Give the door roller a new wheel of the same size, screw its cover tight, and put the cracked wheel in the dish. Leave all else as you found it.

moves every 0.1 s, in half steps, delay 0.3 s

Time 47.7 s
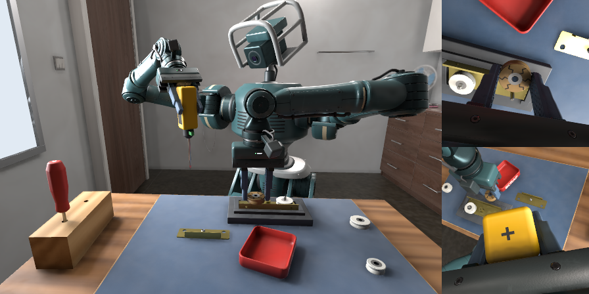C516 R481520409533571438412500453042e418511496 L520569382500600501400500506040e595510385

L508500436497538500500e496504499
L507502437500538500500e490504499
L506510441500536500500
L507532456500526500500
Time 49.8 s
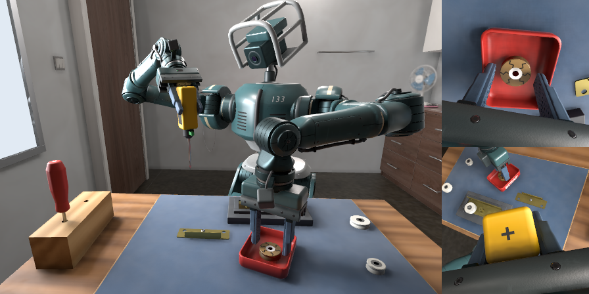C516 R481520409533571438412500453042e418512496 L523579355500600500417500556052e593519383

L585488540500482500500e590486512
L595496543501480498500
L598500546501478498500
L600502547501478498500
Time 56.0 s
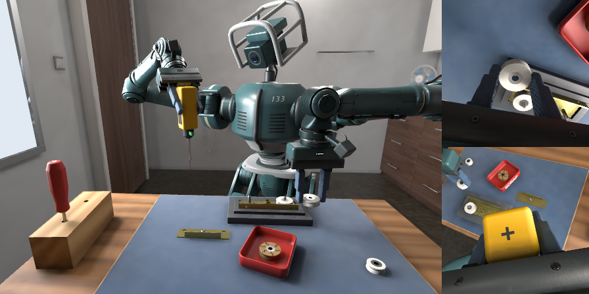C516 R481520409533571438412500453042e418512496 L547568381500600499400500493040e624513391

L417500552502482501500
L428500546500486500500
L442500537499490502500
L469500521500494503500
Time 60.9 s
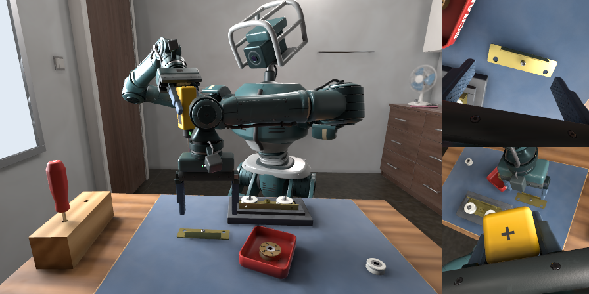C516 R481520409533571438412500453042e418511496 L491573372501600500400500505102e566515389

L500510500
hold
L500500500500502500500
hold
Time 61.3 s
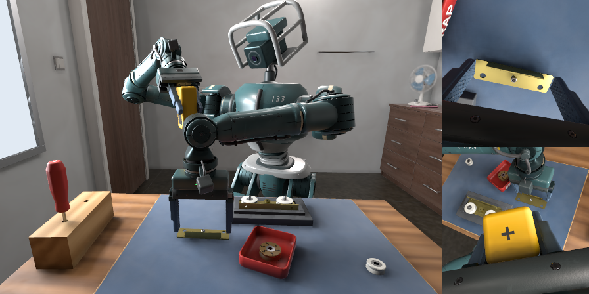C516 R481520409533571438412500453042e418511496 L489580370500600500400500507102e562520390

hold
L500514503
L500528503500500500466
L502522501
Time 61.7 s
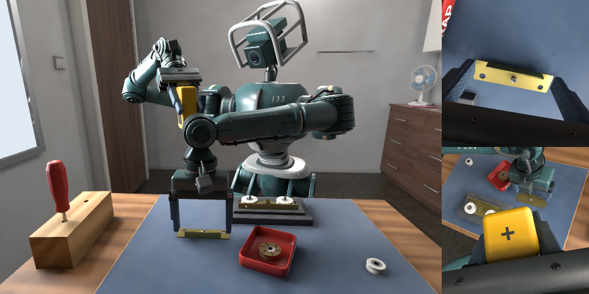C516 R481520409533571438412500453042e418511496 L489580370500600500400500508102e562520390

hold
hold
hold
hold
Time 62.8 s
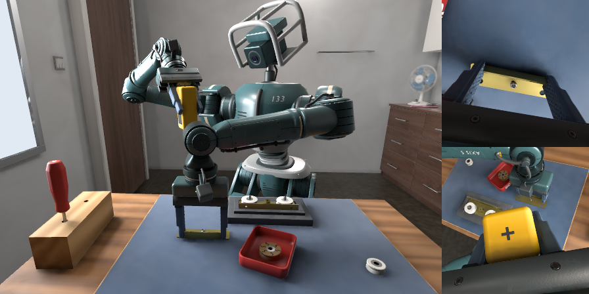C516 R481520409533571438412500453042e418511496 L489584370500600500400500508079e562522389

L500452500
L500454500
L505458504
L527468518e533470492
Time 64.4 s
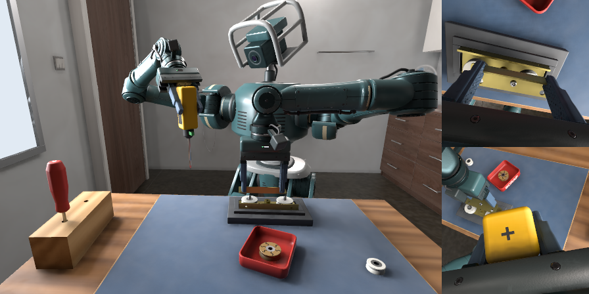C516 R481520409533571438412500453042e418511496 L526567392500600500400500507079e600510385

hold
hold
L502514501500502500500
L503528500
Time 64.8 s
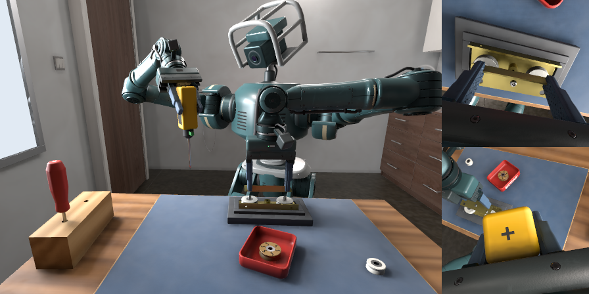C516 R481520409533571438412500453042e418511496 L528567393501600500400501507079e603509386

L503530500
L500522500
L500512500
L501506498
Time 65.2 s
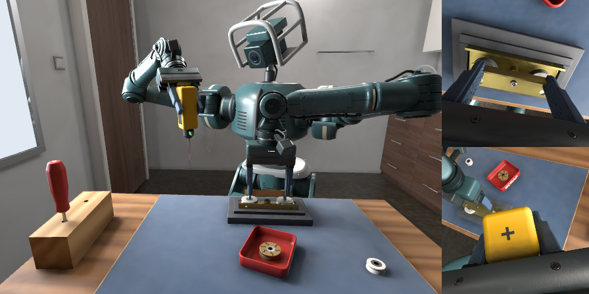C516 R481520409533571438412500453042e418511496 L529571393501600500400501508079e603511385

hold
L500502500
L500504500
L500504500
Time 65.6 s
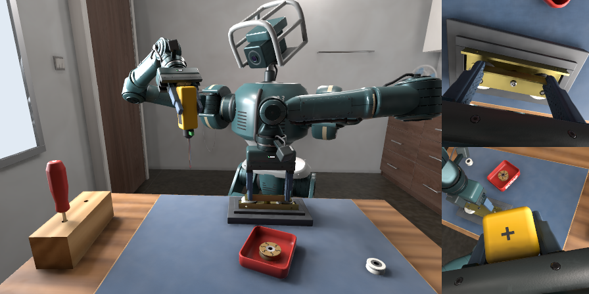C516 R481520409533571438412500453042e418511496 L529574393500600500400500508079e603512385

L499504502
L499506502
hold
hold
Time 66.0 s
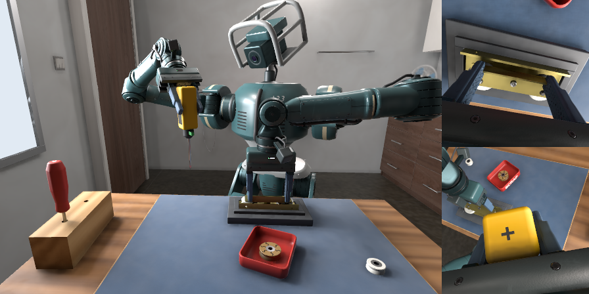C516 R481520409533571438412500453042e418511496 L529575393500600500400500508079e603513385

L502500501500500500517
hold
hold
hold
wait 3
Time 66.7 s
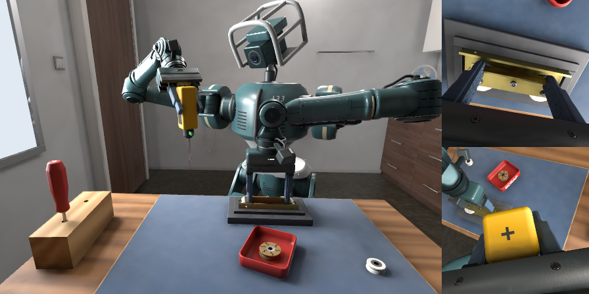C516 R481520409533571438412500453042e418511496 L529575393500600500400500508079e603513385

hold
L500474500
L500448500499502502480
L497436497497508503500
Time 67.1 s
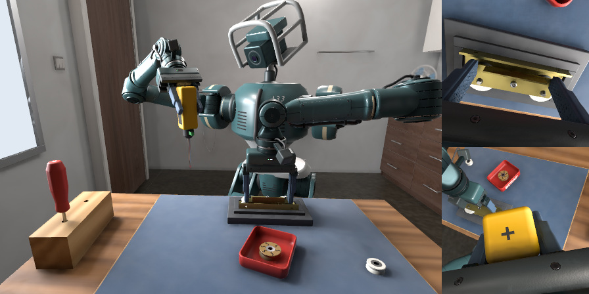C516 R481520409533571438412500453042e418511496 L529575393501600500400501508096e603513385

L494438495495514506500
L491452492491522508500e506476508
L488464489486530509500
L486472488485532511500
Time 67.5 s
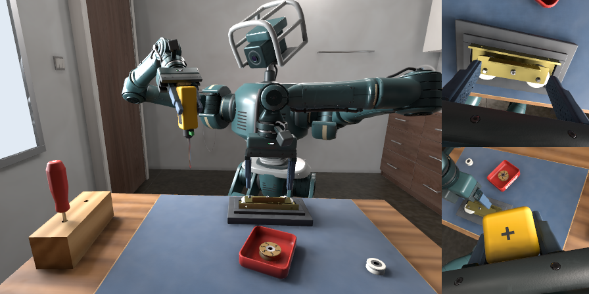C516 R481520409533571438412500453042e418511496 L528564393499600499401499512083e604509386

L486474488485532511500
L488472489485532511500
L488472489485532511500
L486472488485532514500
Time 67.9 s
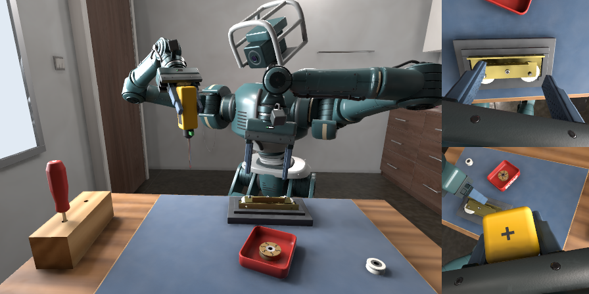C516 R481520409533571438412500453042e418511496 L525557390490599490406494534076e606506387

L485472490485532514500
L487472491485532511500
R504500495501502498500 L487472491485532511500
R519502469504506490500 L487472491485532511500
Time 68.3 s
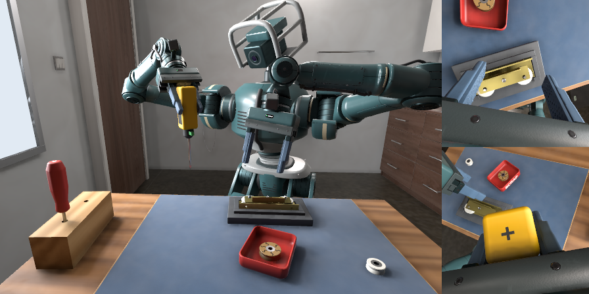C516 R481520409533571438412500453042e418511496 L522550388477596483418490557076e609506388

R538506438509510481500 L487472491487532512500
R550510419511512475500 L487472491487532512500e519500506
R556510411512512471500 L487472491485532511500
R556508411511514470500 L485470492485532511500
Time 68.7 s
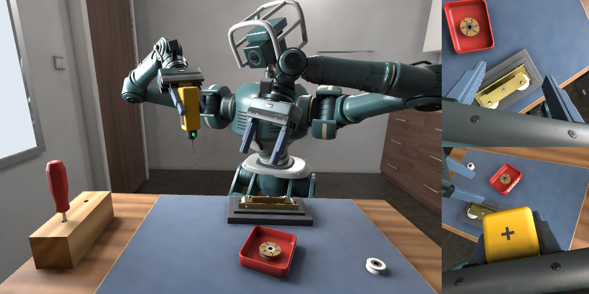C516 R484520404535570438411506455042e419511493 L519544386465591480436492576076e612507388

R554510411512514471500e543502426 L487472491487532512500
R549508420511512475500 L490476494488528511500
R540504436508510478500 L493480496491522508500
R522502466503506487500 L496490499495512503500
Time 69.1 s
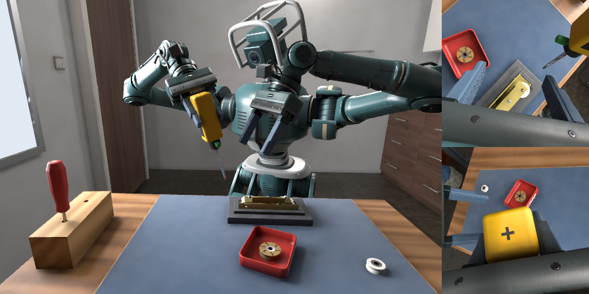C516 R494523387543568441410526464042e427512475 L517538384453586480454496589076e616508389

L497498500
R499496502
hold
R500498500
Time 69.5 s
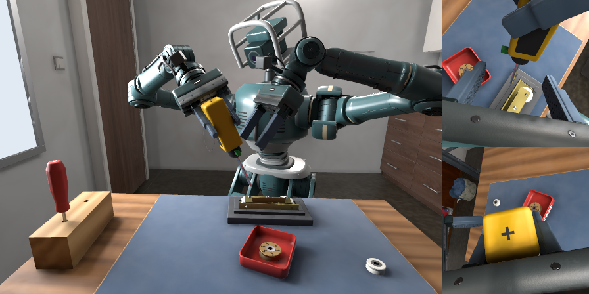C516 R503524373550565442413542472042e434513464 L515534383445582483470500595076e618509389

hold
L487508497499500502500
L467522489
R500498500501500498500 L455530490
L455526500
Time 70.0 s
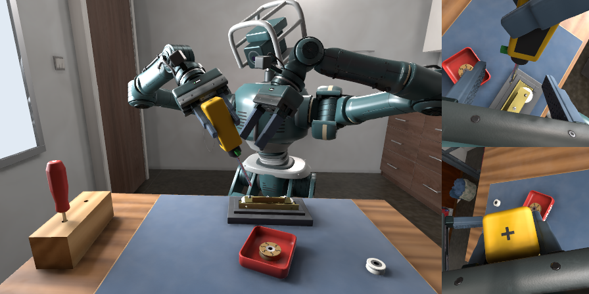C516 R503524373550564442413542472042e434513464 L514534383445582482469500595076e618509389

L465516512
L480506523
L492502522
hold
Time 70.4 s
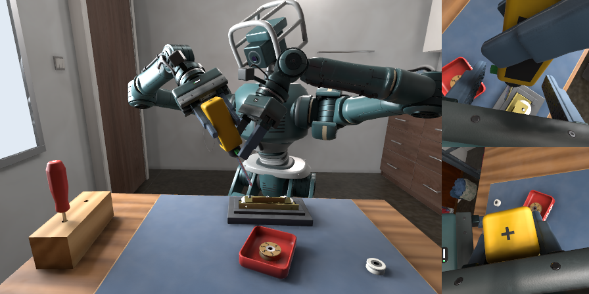C516 R503524373550565442414542473042e434513464 L506540382445582482470500595076e610510387

hold
hold
L533478505
L569464510501502498519
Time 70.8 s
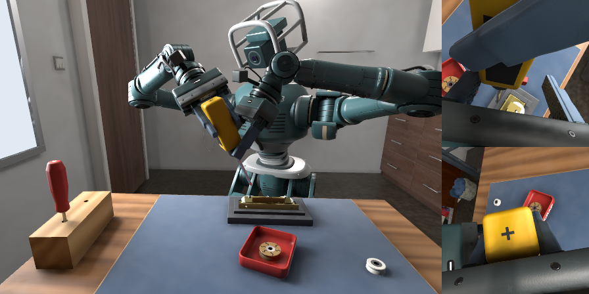C516 R503524374550565442414542472042e434513464 L503541385445581482469500595077e608510386

L593482515502502491500e572496523
R503498503499498502500 L602514517504502480500
R518498513495490506500 L605540523508504473500
R538498523491480513500 L604556524509506468500
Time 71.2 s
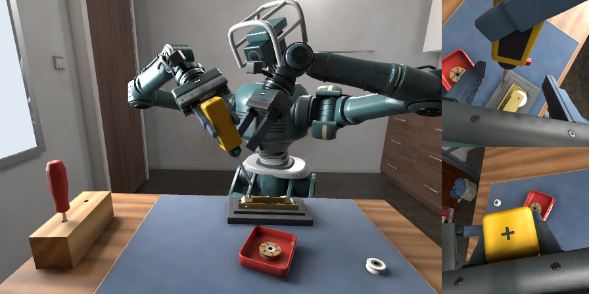C516 R503524373550564442414542472042e434513464 L513536387446582483470500595081e614509388

R552496529488472516500 L604562524511506467500
R556496533487470518500 L604560524512504465500
R558498534487468518500e515486489 L592552522509504468500
R558498534487468518500 L572542518505504476500
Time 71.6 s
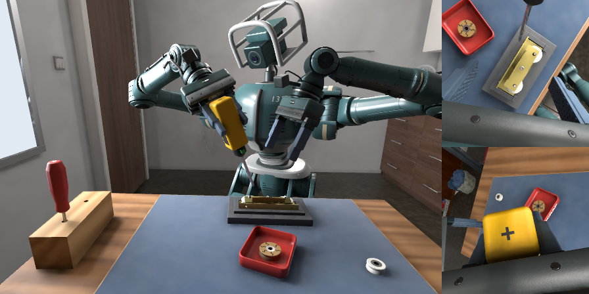C516 R508524377551565444414534462042e435513463 L536545392463592489473501596096e628512393

R555496535487470518500 L542524510505502486500
R555496535487470518500
R555500532487468518500
R550510531490470518500
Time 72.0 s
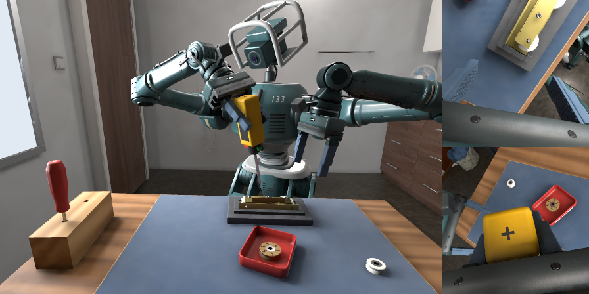C516 R521524384555567450423518439042e438511460 L554555396481598495476500597096e637517397

R534526522492482512500
R516540512496492505500
R505530504
R502510501500498500500
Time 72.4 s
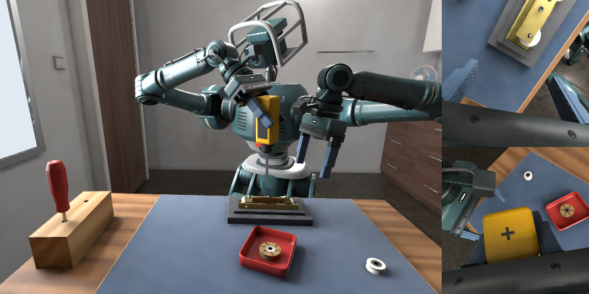C516 R532525391556571456436502423042e443509457 L554556396483598496476500597096e638517398

hold
hold
R496500499
R496504499
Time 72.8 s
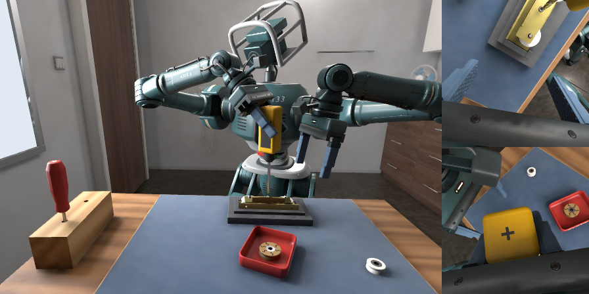C516 R534531392556571457438501421042e443512456 L554556396483598496476500597096e638517398

R496510499
R500516500
R500518500e499498502
R499516502e497498503
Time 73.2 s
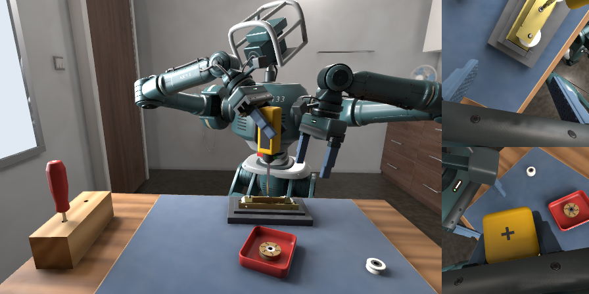C516 R533532391556571457439501421042e442512456 L554556396483598496476500597096e638517398

R499516502e497506500 L500502500
hold
hold
R501518498
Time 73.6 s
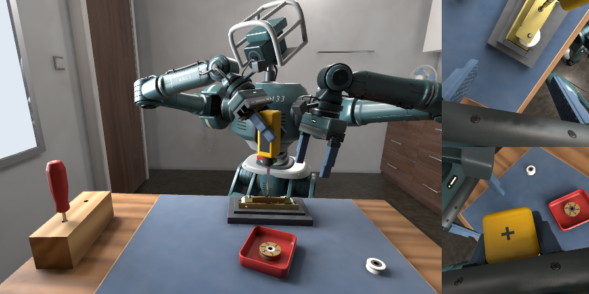C516 R533533392556570456439500421042e442512456 L554555396483598496476500597096e638517398

hold
hold
R500516497
hold
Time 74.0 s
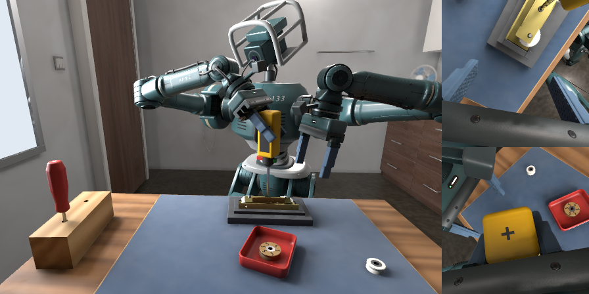C516 R533533392556570456439500421042e441513456 L554556396483598496476500597096e638517398

R500514500
R500514500
hold
hold
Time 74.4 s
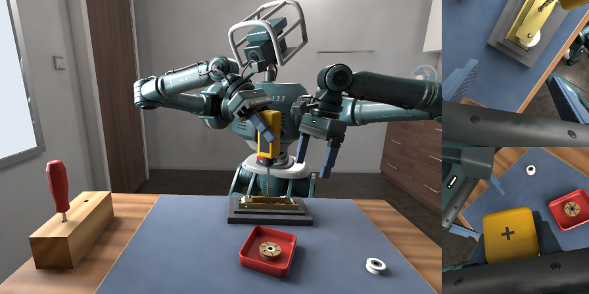C516 R533534392556570457439501421042e442513456 L554556396483598496476500597096e638517398

hold
R500514500
hold
hold
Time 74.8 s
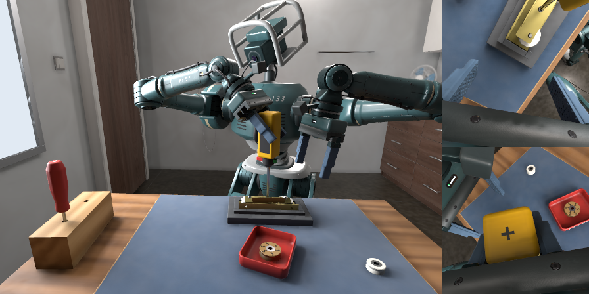C516 R533534392556570457439500421042e441513456 L554556396483598496476500597096e638517398

hold
hold
hold
R501514498
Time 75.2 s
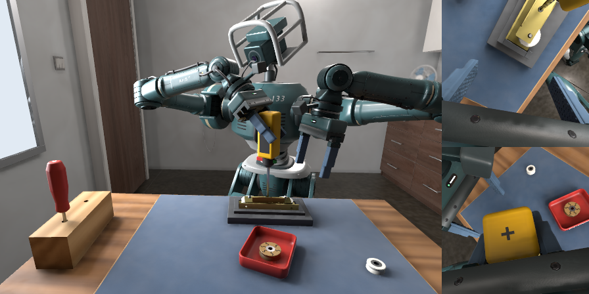C516 R533534392556570456439500421042e441513456 L554556396483598496476500597096e638517398

hold
R500516500
hold
hold
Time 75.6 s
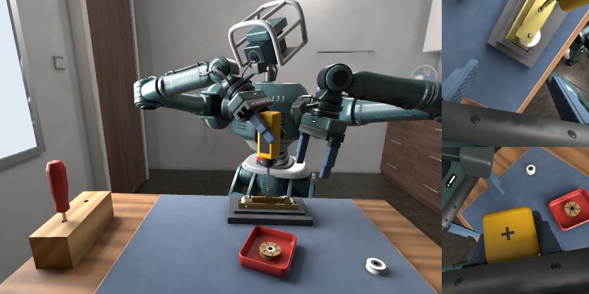C516 R533534392556570456439500421042e441513456 L554556396483598496476500597096e638517398

hold
hold
hold
hold
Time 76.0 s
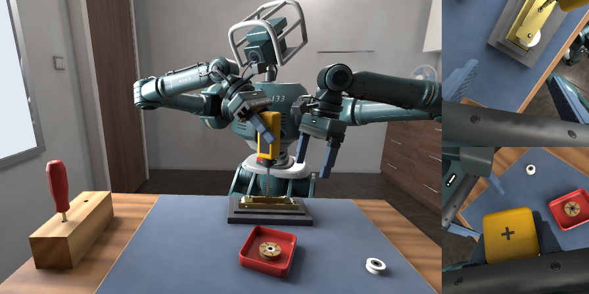C516 R533534392556570456439500421042e441513456 L554556396483598496476500597096e638517398

hold
R501516498
hold
hold
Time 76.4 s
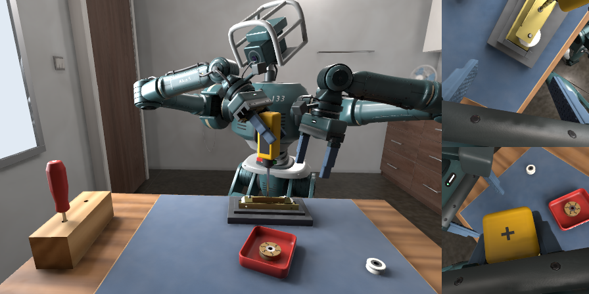C516 R533534392556570456439500421042e441513456 L554556396483598496476500597096e638517398

hold
R498516499
hold
hold
